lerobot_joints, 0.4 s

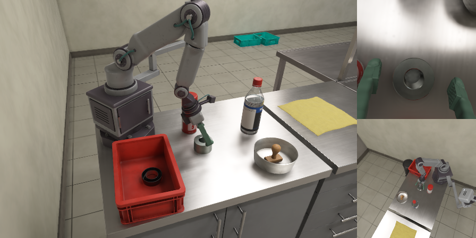R joints -12 52 144 155 38 -17, 309 123 894, 26 32 -91, 78 -63 0, 100. Camera 729 -548 1488, -53 64 -56, 78 63 -1
{"j1.pos": -12.0, "j2.pos": 52.4, "j3.pos": 143.8, "j4.pos": 155.5, "j5.pos": 38.1, "j6.pos": -16.9, "grip.pos": 100}

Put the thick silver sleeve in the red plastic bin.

{"j1.pos": -12.0, "j2.pos": 62.9, "j3.pos": 139.1, "j4.pos": 158.1, "j5.pos": 43.5, "j6.pos": -20.5, "grip.pos": 100}
